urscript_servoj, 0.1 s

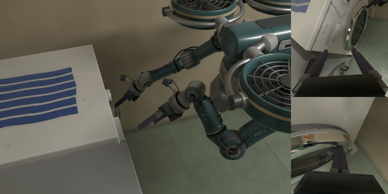R joints 25 35 -28 59 17 -38 -127, 473 -393 573, 62 -25 -75, -53 -83 -16, 0. L joints 39 -2 -33 113 14 -105 159, 416 -4 817, 59 -29 -75, -77 -49 -41, 80. Torso joints 377. Camera 610 690 1595, -19 -72 -67, -96 28 -2
servoj([0.4375, 0.6065, -0.4836, 1.0251, 0.2959, -0.6575, -2.2116]) # right
rq_move(255) # right
servoj([0.6798, -0.0375, -0.5723, 1.9737, 0.2357, -1.8345, 2.7677]) # left
rq_move(1) # left
set_torso([0.377])

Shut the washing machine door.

servoj([0.4344, 0.6084, -0.4786, 1.0336, 0.2854, -0.6533, -2.2030]) # right
servoj([0.6878, -0.0391, -0.5697, 1.9621, 0.2367, -1.8286, 2.7646]) # left
